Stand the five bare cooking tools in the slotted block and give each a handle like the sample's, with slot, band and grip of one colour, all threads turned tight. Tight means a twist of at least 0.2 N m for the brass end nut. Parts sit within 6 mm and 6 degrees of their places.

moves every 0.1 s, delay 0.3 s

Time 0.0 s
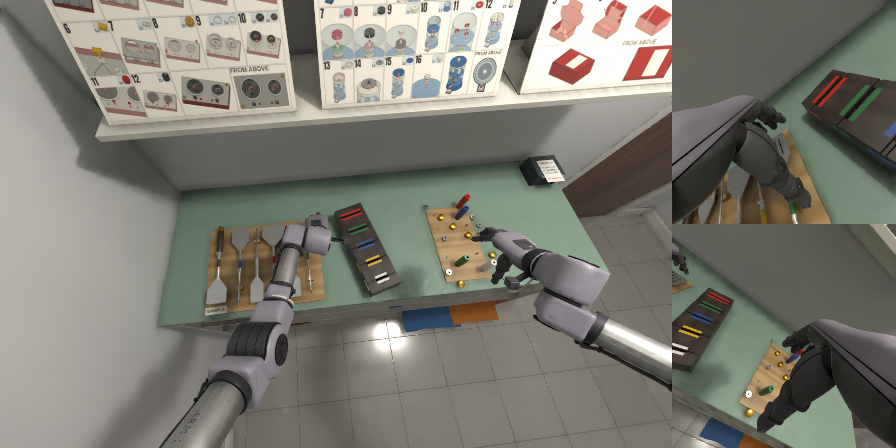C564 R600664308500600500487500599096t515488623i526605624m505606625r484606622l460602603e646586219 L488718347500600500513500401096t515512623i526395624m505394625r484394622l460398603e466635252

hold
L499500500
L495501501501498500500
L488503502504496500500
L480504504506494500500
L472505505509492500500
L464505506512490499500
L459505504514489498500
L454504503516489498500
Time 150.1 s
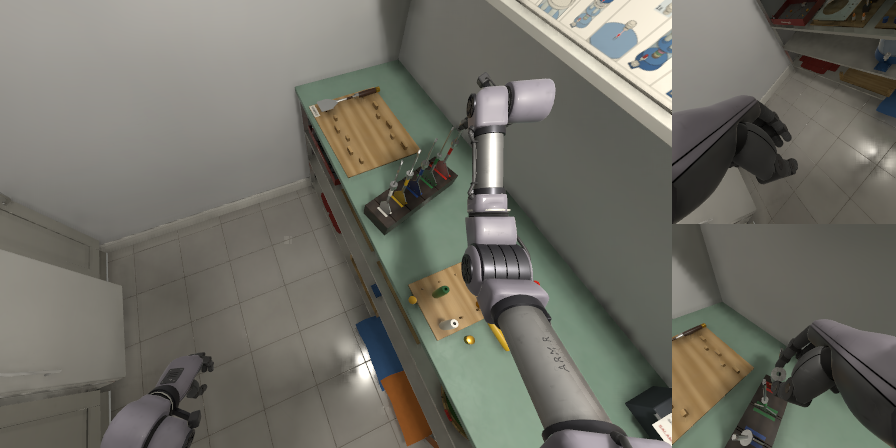C564 R589628387466590529574506567008t514529624i522560625m505545563r488543556l472540551e572614281 L416695233503598479507479402026t515474624i522432626m505432626r489460566l473462559e414623140

Rl500499502
Rm500499503r500499503
Ri499494498r500499502l500499502
hold
hold
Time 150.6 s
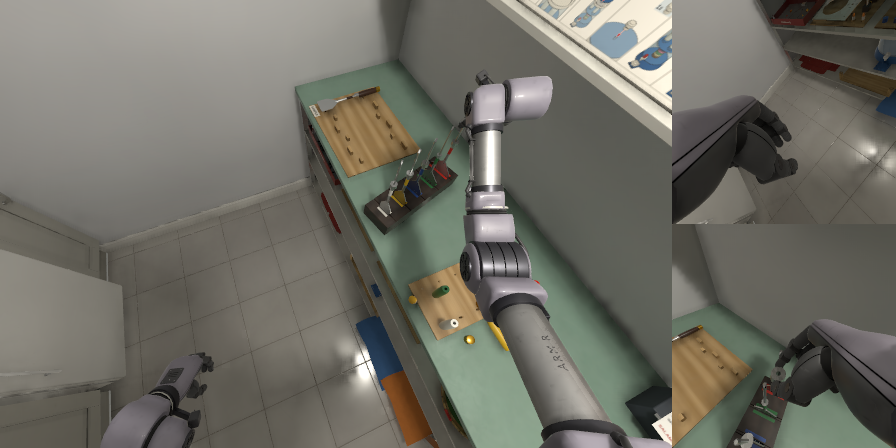C564 R589627388467590529575506566009t515529624i522561626m505545565r488542557l472539552e571613282 L416695233503598479507479402026t515474624i522432626m505432626r489460566l473462559e414623140

R498501500
R496501501
R492502502501500499500
R489502503502500499500
R489504502502500499500
R493504501
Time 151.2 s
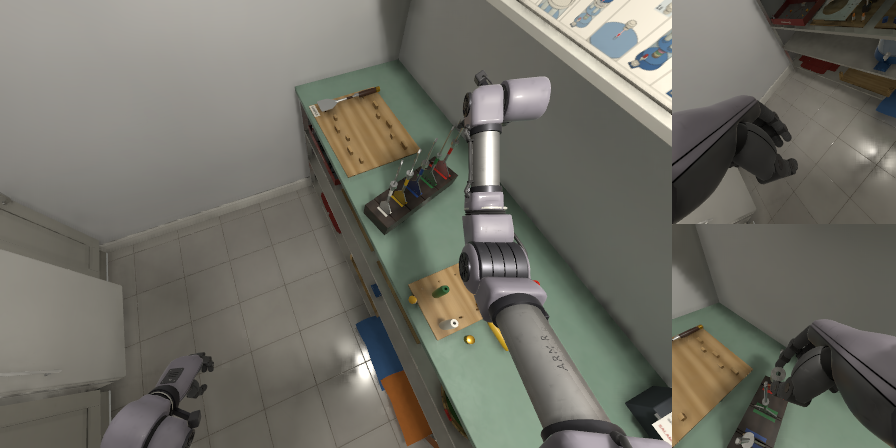C564 R588628388467590529575506566009t515528624i522561626m505544566r488541559l473539554e570614282 L416695233503598479507479402026t515474624i522432626m505432626r489460566l473462559e414623140

R497504501
R499504501
R500504500
R500504500
R500503500
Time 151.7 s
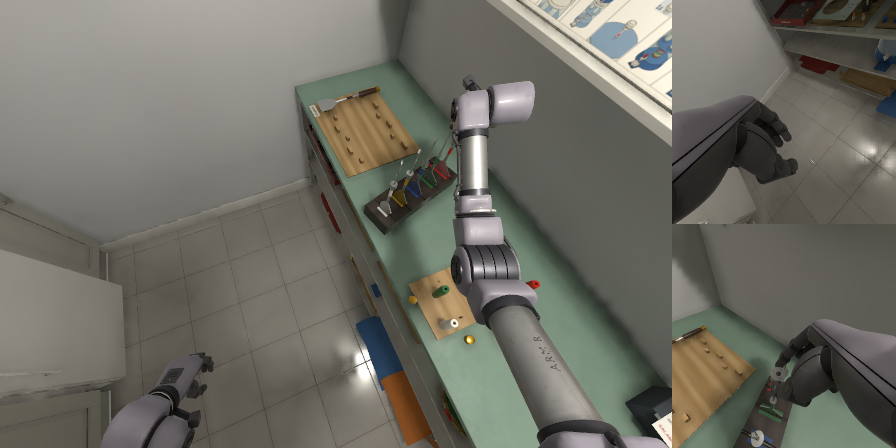C564 R584630389469590531575503566009t515528624i522561626m505544566r488541559l473539554e567615282 L416695233503598479507479402026t515474624i522432626m505432626r489460566l473462559e414623140

R500502500
hold
hold
hold
hold
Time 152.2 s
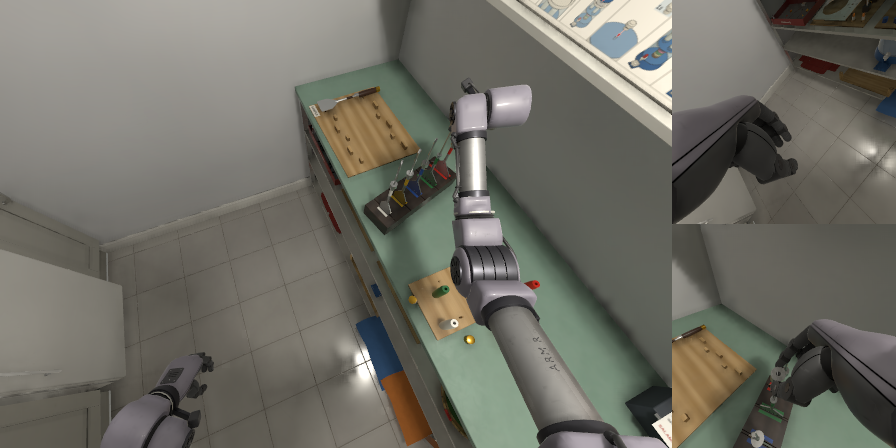C564 R584631389469590531575503566009t515528624i522561626m505544566r488541559l473539554e567616281 L416695233503598479507479402026t515474624i522432626m505432626r489460566l473462559e414623140

hold
R500502500
R500505500
R500511500
R501517500
R501523500
R501526500
R500529500
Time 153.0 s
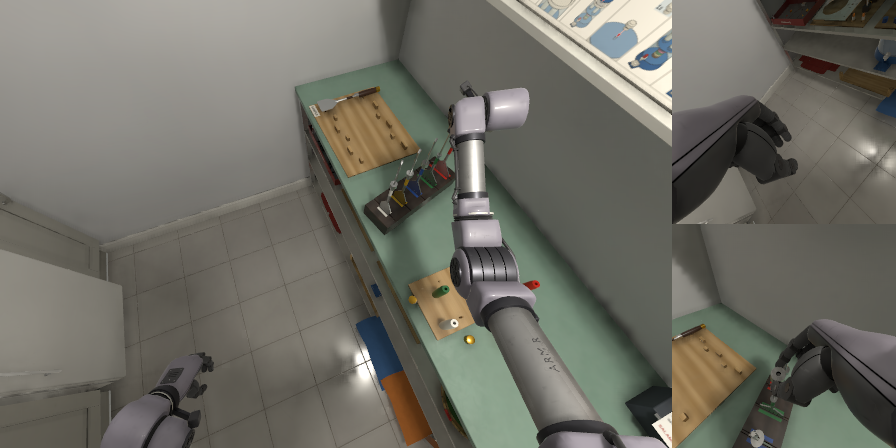C564 R584634389469590531575503566009t515528624i522561626m505544566r488541559l473539554e567616281 L416695233503598479507479402026t515474624i522432626m505432626r489460566l473462559e414623140

R500530500
R501529501
R501528500
R501524500
R500517500
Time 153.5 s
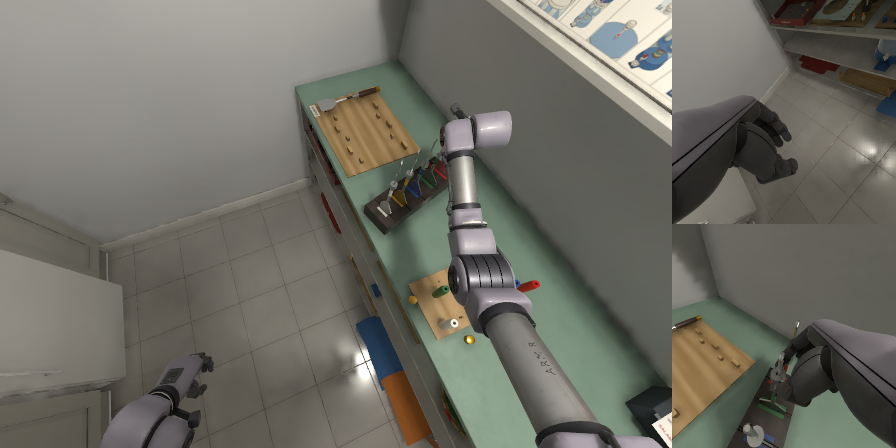C564 R584648389469590531575503566009t515528624i522561626m505544566r488541559l473539554e567620278 L416695233503598479507479402026t515474624i522432626m505432626r489460566l473462559e414623140

R500511501
R500506500t500504499i500496499
Rt500501500i500499500
R500500500t500499500i500501500
hold
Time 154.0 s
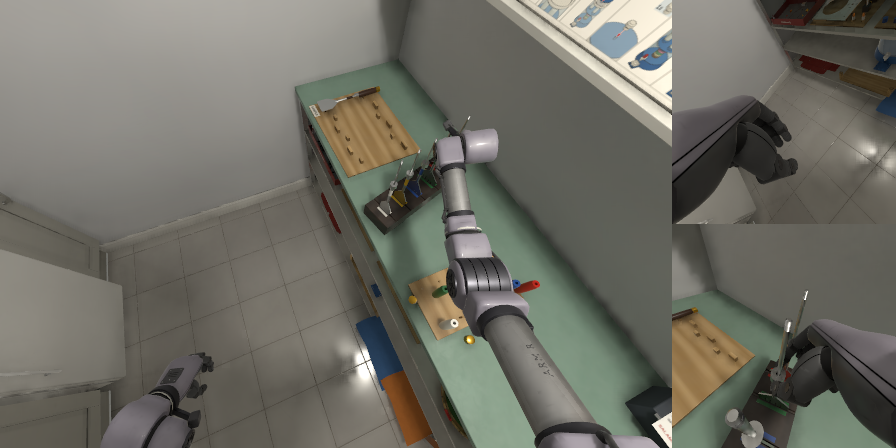C564 R584659389469590531575503566009t515528624i522561626m505544566r488541559l473539554e566621277 L416695233503598479507479402026t515474624i522432626m505432626r489460566l473462559e414623140

Rt500499500i500501500
Rt500499500i500501500
Rt500497500i500503500
Rt501494500i501508500m500500502r500499502l500499502
Rm500500505r500499504l500499504
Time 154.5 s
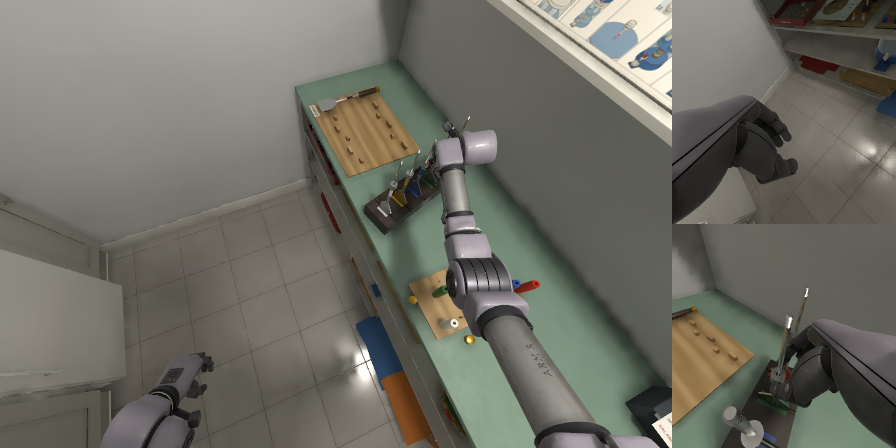C564 R584659389469590531575503566011t515527624i522562626m505544566r488541559l473539554e566622277 L416695233503598479507479402026t515474624i522432626m505432626r489460566l473462559e414623140

Rt500497500m500500506r500499505l500499504
Rt499500500m500500505r500500505l500500504
Rm500500503r500500503
Rt500501500m500500502r500500502
hold
